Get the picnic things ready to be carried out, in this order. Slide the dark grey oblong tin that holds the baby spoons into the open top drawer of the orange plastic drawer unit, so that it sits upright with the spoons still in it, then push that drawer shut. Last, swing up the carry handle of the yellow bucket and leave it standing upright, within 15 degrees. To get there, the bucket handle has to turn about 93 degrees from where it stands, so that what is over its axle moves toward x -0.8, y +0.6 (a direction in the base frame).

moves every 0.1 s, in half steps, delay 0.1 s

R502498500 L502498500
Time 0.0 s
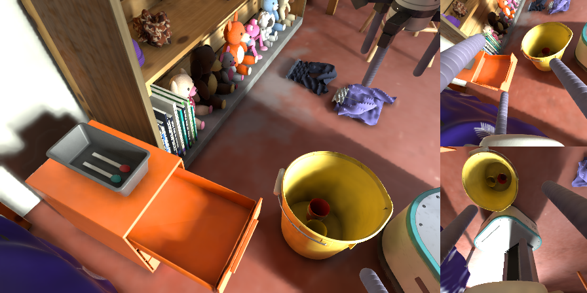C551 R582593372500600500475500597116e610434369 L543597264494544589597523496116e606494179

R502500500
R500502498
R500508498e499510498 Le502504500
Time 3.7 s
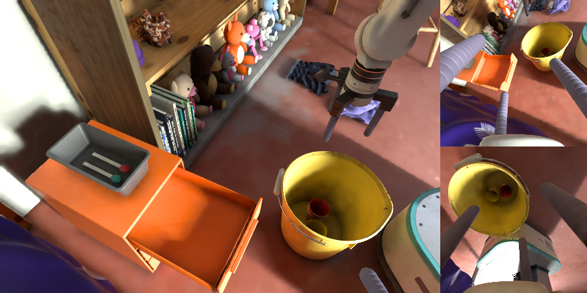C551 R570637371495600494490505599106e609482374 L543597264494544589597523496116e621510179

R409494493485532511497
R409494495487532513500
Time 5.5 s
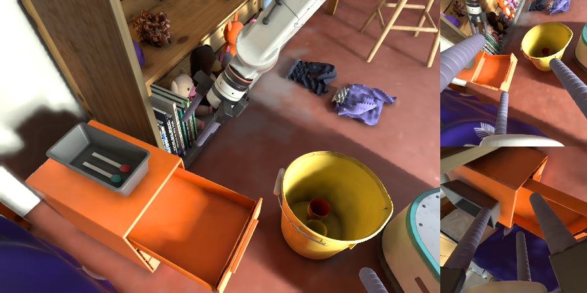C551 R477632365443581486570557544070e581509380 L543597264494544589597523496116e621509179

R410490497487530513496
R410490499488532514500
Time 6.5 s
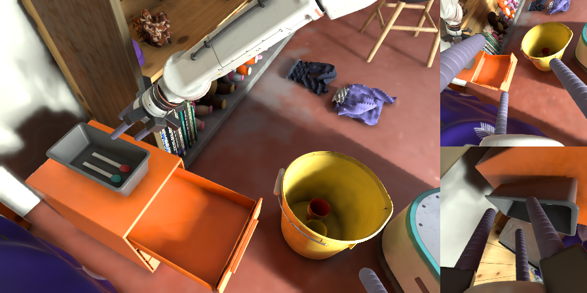C551 R434630364427568505567573492059e562531351 L543597264494544589597523496116e621509179

hold
hold
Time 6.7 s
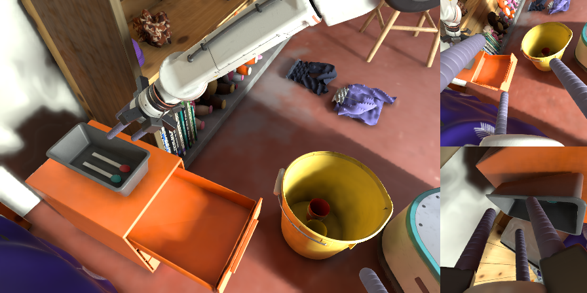C551 R434629364427568505567574492059e562531350 L543597264494544589597523496116e621509179

R502498499
R500500498501500502496
R500512492
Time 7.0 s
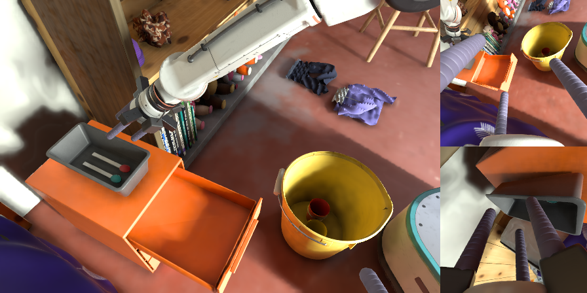C551 R434629364426567505567574492059e562531350 L543597264494544589597523496116e621509179

R498528489500500500490
R491542494
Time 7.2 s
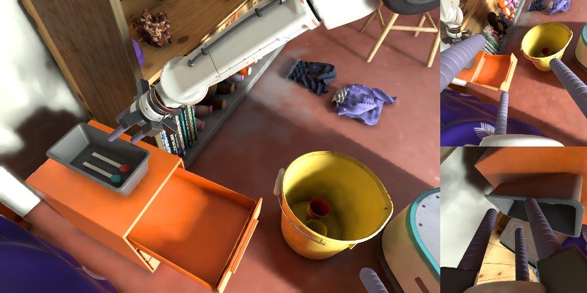C551 R433632363426567505567574492050e562532350 L543597264494544589597523496116e621509179

R483550502500500500492
R476548505
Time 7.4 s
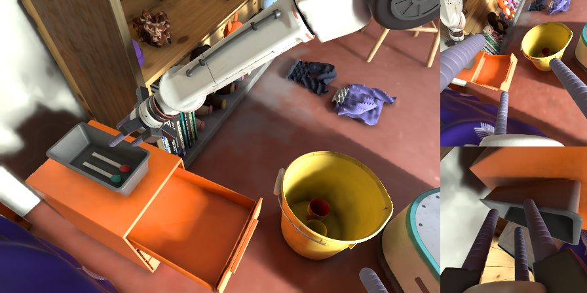C551 R432637363426567505567574492044e561537349 L543597264494544589597523496116e621509179

R475540502500502502496
R480528497
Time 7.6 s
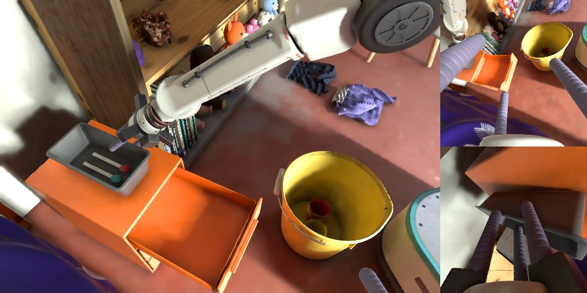C551 R428644363426567506567574491037e558549347 L543597264494544589597523496116e621509179

R488516497
R496502499
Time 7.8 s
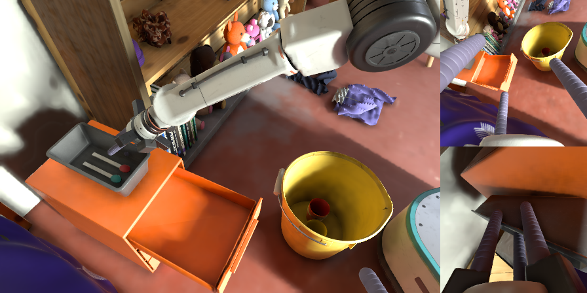C551 R426646363426567506567574491037e558553346 L543597264494544589597523496116e621509179

hold
hold
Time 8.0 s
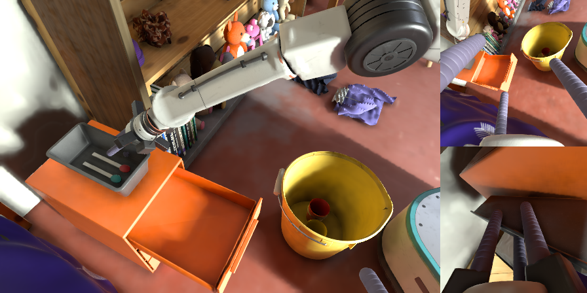C551 R426647363426567506567574491037e558554346 L543597264494544589597523496116e621509179

R502496500500498500463
R502498500
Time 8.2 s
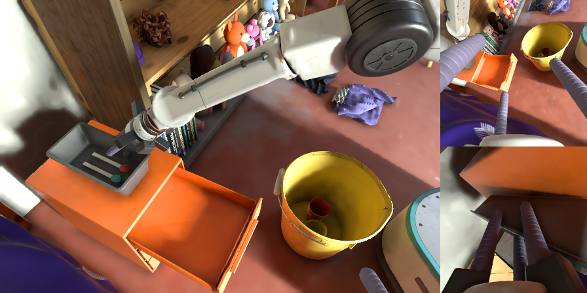C551 R426646363426567505567574491037e558554346 L543597264494544589597523496116e621509179

hold
hold
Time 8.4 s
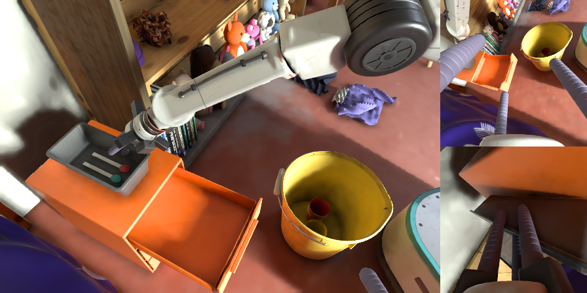C551 R426647363426567505567574491019e558554347 L543597264494544589597523496116e621509179

hold
hold
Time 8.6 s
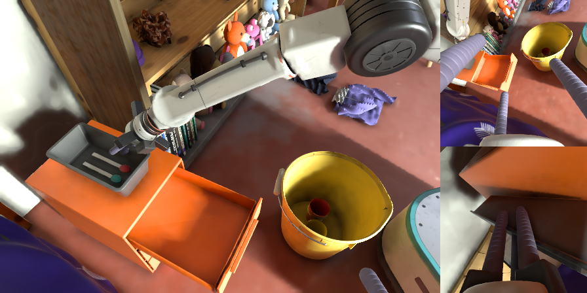C551 R426647363426567506567574492019e558554346 L543597264494544589597523496116e621509179

R502496500500500500500
hold
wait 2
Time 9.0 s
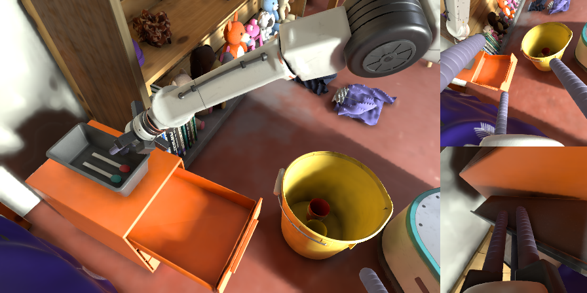C551 R426647363426567506567574492018e558554346 L543597264494544589597523496116e621509179

hold
R504494501
R504492499
hold
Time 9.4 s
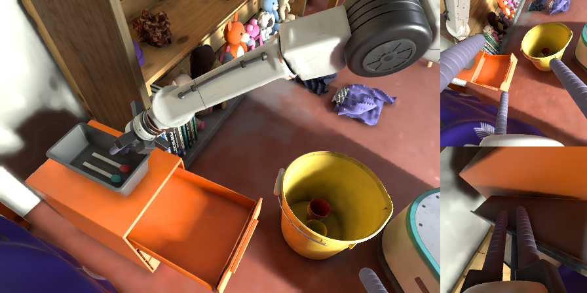C551 R426647363426567506567574492018e558554346 L543597264494544589597523495116e621509179

hold
hold
